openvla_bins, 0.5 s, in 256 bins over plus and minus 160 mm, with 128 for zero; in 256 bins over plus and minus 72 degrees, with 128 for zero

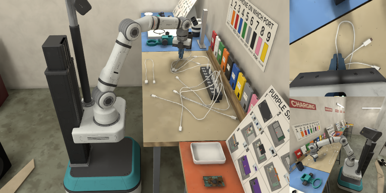R 237 -265 1652, 3 78 63, 94 19 -28, 3. Base. Camera 772, -1 -81 -59

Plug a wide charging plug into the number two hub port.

130 116 126 128 128 128 0 128 128 128
